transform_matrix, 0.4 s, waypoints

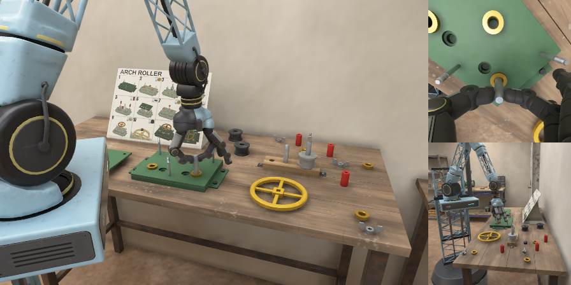R 417 305 71, 3 -1 -100, 100 9 3, 10, tips 0 -18 157, 30 94 177, 0 15 159, -30 95 176. Base. Camera 244 -537 510, 24 88 -40, 96 -27 -1
matrix: -0.093 0.995 0.031 0.417 0.996 0.093 -0.005 0.305 -0.008 0.031 -0.999 0.071; gripper: 0.010; thumb: 0.000 -0.018 0.157; index: 0.030 0.094 0.177; middle: 0.000 0.015 0.159; ring: -0.030 0.095 0.176
base: 0.000 0.000 0.000

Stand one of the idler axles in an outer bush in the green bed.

matrix: -0.093 0.995 0.032 0.417 0.996 0.093 -0.005 0.304 -0.008 0.031 -0.999 0.071; gripper: 0.014; thumb: 0.000 -0.020 0.157; index: 0.030 0.095 0.176; middle: 0.000 0.017 0.160
